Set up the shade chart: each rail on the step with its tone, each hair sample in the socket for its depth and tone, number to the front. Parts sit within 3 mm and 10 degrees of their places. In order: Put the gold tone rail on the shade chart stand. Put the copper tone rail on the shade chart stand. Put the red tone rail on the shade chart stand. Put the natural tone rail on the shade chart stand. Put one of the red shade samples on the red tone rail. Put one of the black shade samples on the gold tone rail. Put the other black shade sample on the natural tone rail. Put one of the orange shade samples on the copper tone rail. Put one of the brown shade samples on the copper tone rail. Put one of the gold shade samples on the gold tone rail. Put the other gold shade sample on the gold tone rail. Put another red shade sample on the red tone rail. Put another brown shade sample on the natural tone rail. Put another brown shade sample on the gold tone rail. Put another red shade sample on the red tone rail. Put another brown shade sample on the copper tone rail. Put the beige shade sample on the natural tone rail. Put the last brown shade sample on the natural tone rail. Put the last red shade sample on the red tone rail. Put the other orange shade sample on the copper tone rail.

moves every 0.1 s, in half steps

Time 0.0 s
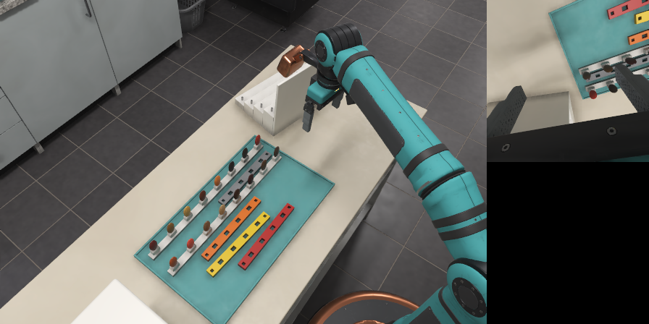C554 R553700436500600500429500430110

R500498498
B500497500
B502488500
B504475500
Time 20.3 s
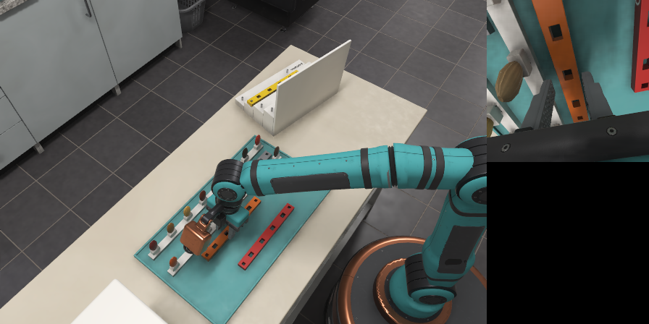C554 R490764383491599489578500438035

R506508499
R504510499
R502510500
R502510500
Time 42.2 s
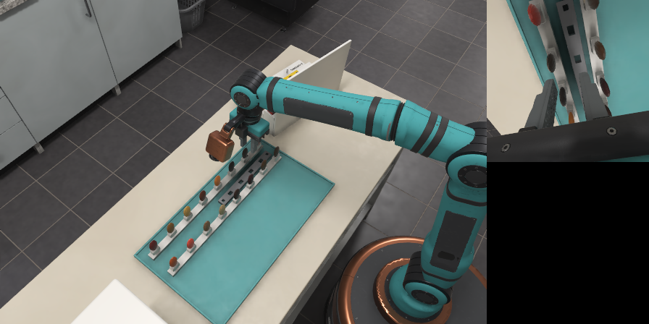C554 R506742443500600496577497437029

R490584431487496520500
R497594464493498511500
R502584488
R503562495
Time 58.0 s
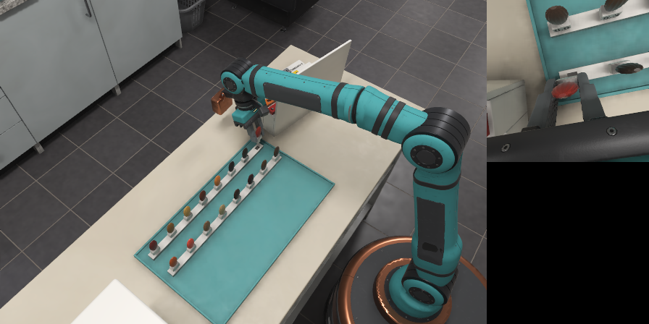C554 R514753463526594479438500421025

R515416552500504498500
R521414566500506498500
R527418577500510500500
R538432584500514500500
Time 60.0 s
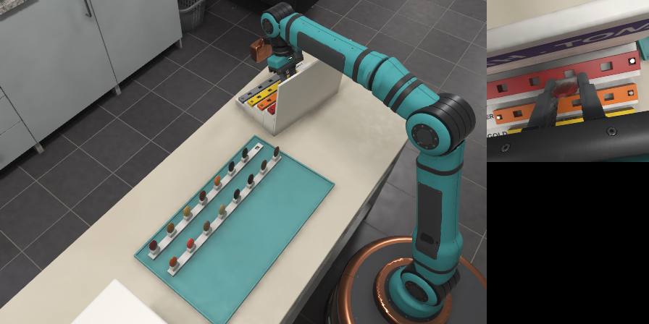C554 R541737501523594474425500434025

hold
hold
R502496498
R503496494
R507496491
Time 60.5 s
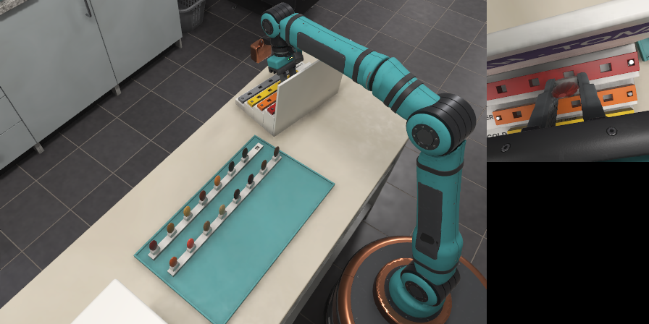C554 R541737500523594474425500434025

R509496489
R507500493
R503506495
R502510498
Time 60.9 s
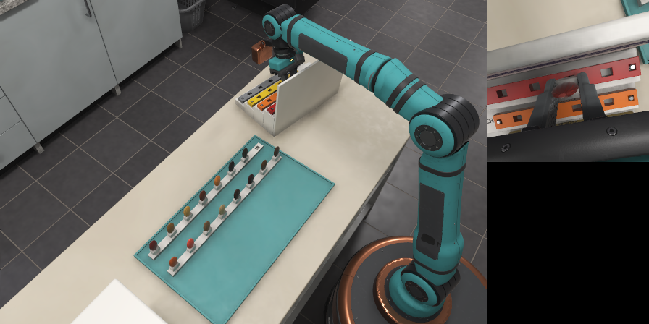C554 R542738499523594474425500434025

R500512498
R502510498
R502510498
R502510498
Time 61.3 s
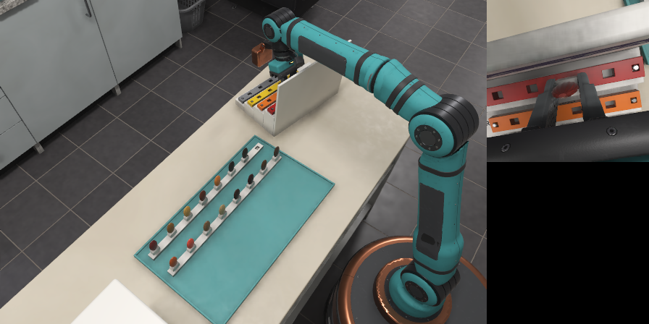C554 R542740499523594474425500434025

R500510498500500502500
R500510498
hold
R502502498
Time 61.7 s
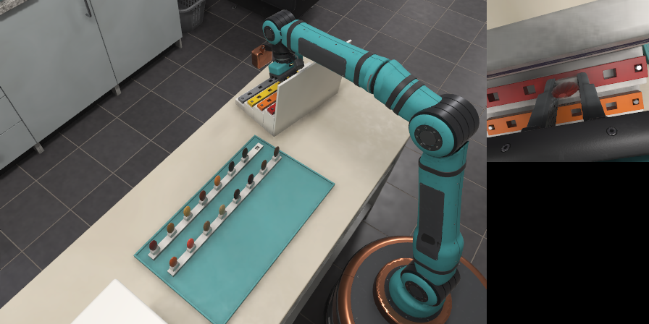C554 R542742499522594474425500434025

hold
hold
hold
R500498500500500500513
hold
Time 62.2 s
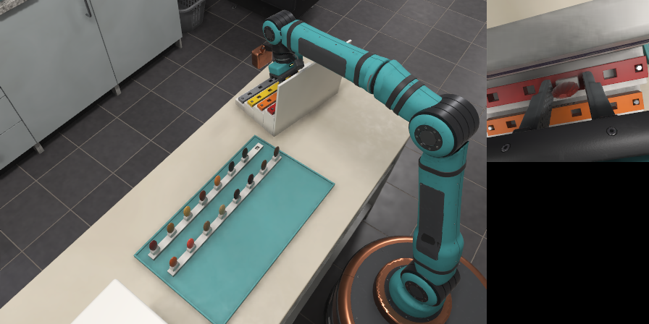C554 R542742499522594474425500434037

hold
hold
hold
hold
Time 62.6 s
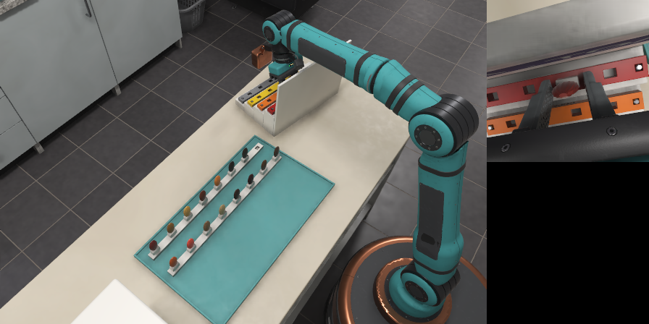C554 R542742499522594474425500434038

R502474498
R502448498
R504422501
R503412504
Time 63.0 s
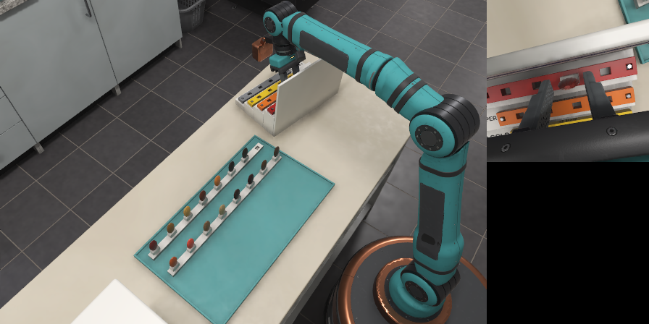C554 R542733499522594474425500434038

R489410493500496500500
R468420476500492500500
R443454453500486500500
R425492438500484500500
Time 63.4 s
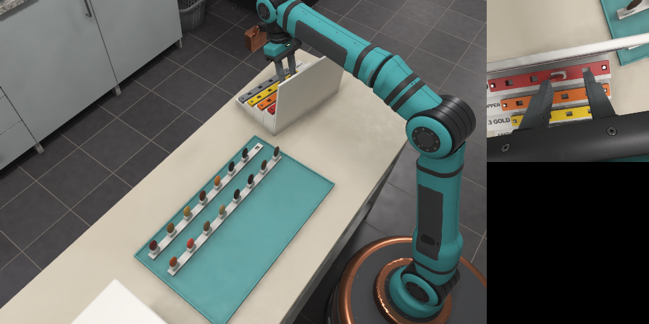C554 R535721494523594476429500430038

R416520429500482498500
R417530425500482500500
R423536422498486500500
R428540419498490502500
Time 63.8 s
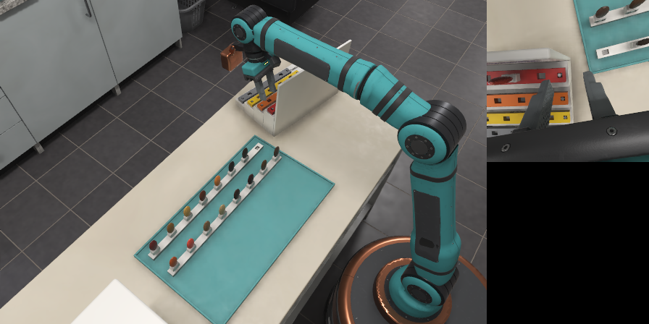C554 R521726482526594478436500423038

R438546416500494500500
R449550410
R457554407
R461556408498500502500
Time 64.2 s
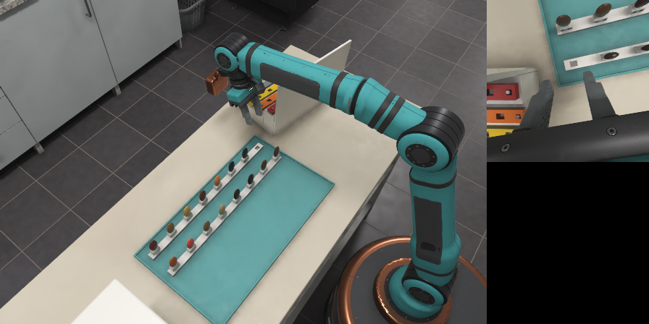C554 R510737463527594479438501421038

R464554414
R469548421
R475536439
R484524456
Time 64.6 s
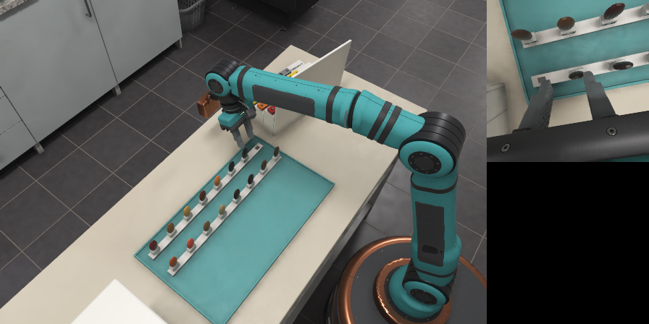C554 R504746450527594479438500421038

R493512477
hold
hold
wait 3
R504496501
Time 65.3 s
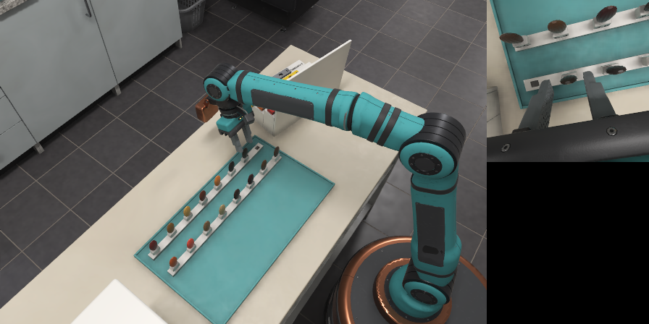C554 R503747448527594479438500421038

hold
hold
R502498502
hold
hold
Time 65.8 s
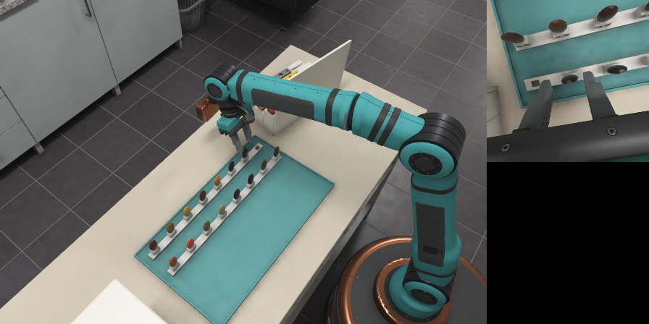C554 R503747448527594479438500421038

R504522499
R504546499
R504566499
R502566500
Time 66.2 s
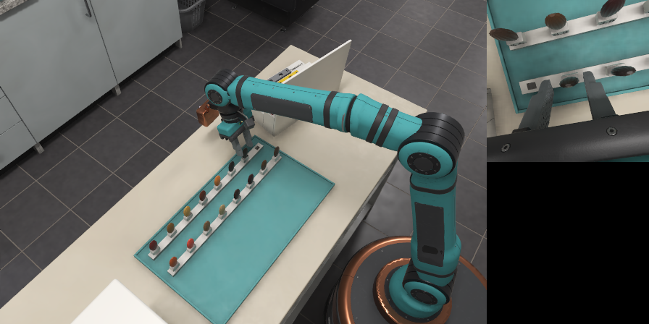C554 R503754448527594478438500421038

R502556500
R502540500
R504520499
R502506500
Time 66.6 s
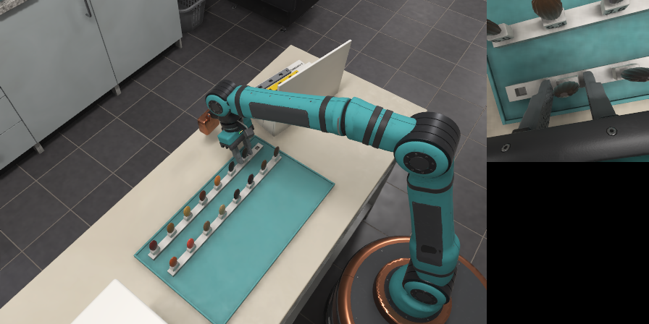C554 R503763448527594478438500421038

hold
R502498500502500500481
hold
hold
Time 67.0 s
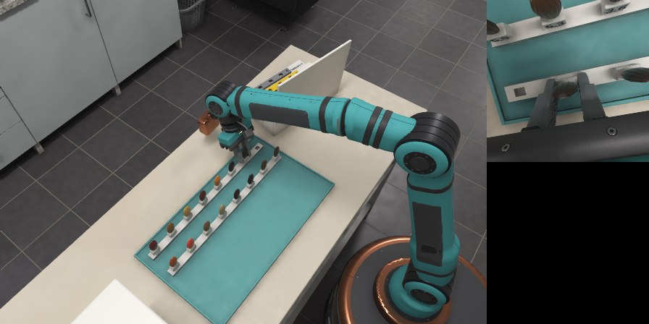C554 R503763448527594479438500421025

hold
hold
R502496500500500500492
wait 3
R504484499
R504472499
R504460499
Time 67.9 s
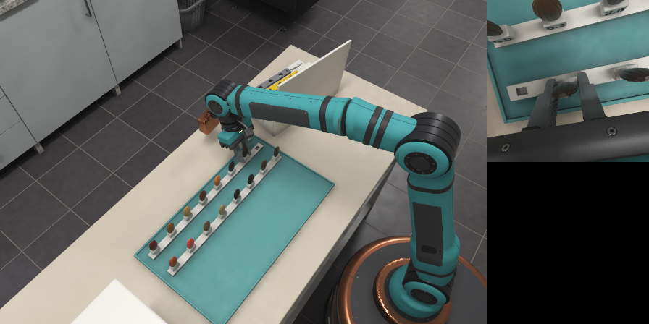C554 R503761448527594479438500421025

R502456500
R505444503
R507428509
R516410526498502500500
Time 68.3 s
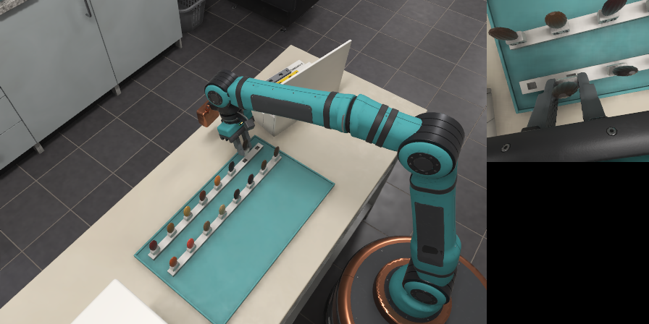C554 R504751449527594479438500421025

R524402545500504500500
R536414568500506500500
R546432587500506500500
R552456600500506500500
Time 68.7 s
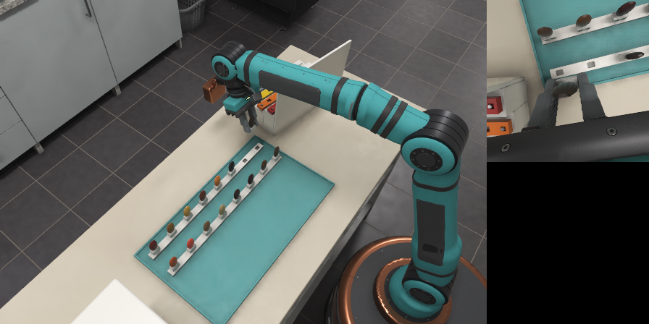C554 R509736460526594478436500423025

R555474607500506500500
R557488609500506500500
R557498609500506500500
R558504611502506500500
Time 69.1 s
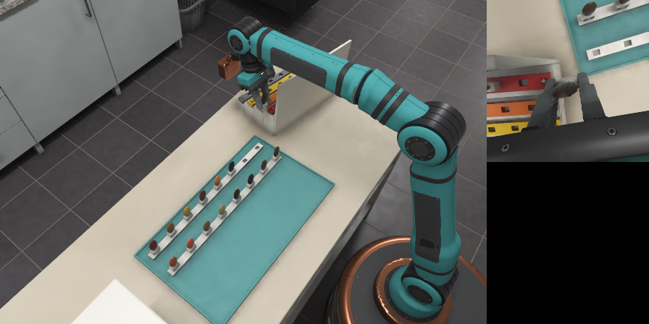C554 R518733478525594477433499426025

R558508611502506498500
R558508611502506498500
R557508609500506500500
R555510609500506500500
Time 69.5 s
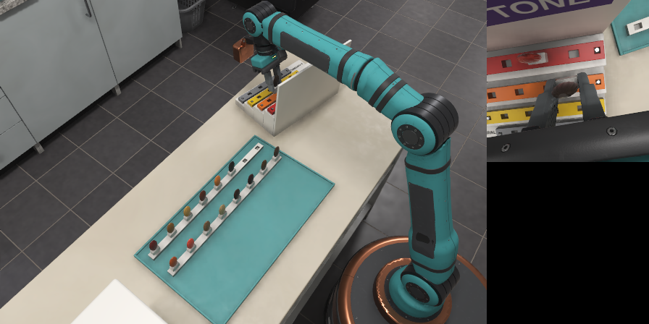C554 R529735502524594476429500429025

R555512609500506500500
R555518607502506500500
R555524606502508500500
R550534596
